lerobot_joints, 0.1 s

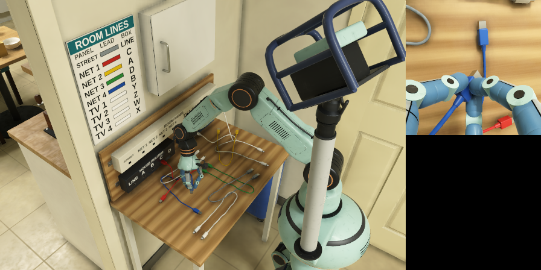R joints -11 42 95 20 53 -62, 445 164 88, -28 25 -93, 54 84 6, 7, tips 0 -15 146, 3 2 145, -13 8 146. Torso joints 301. Base. Camera -186 913 1200, 46 -61 -64, -80 -60 -1
{"j1.pos": -10.9, "j2.pos": 41.6, "j3.pos": 95.2, "j4.pos": 20.4, "j5.pos": 52.8, "j6.pos": -61.6, "grip.pos": 5, "thumb_x.pos": 0.0, "thumb_y.pos": -14.9, "thumb_z.pos": 145.7, "index_x.pos": 3.2, "index_y.pos": 2.1, "index_z.pos": 144.7, "middle_x.pos": -12.7, "middle_y.pos": 8.2, "middle_z.pos": 146.0, "t1.pos": 300.9, "forward.pos": 0.0, "left.pos": 0.0, "turn_left.pos": 0.0}

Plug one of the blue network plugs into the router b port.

{"j1.pos": -11.2, "j2.pos": 39.6, "j3.pos": 98.2, "j4.pos": 20.8, "j5.pos": 46.0, "j6.pos": -54.2, "grip.pos": 0, "thumb_x.pos": 0.0, "thumb_y.pos": -8.4, "thumb_z.pos": 142.6, "index_x.pos": 2.0, "index_y.pos": 1.9, "index_z.pos": 144.3, "middle_x.pos": -4.7, "middle_y.pos": -0.5, "middle_z.pos": 140.9, "t1.pos": 300.9, "forward.pos": 0.1, "left.pos": 0.0, "turn_left.pos": 0.0}
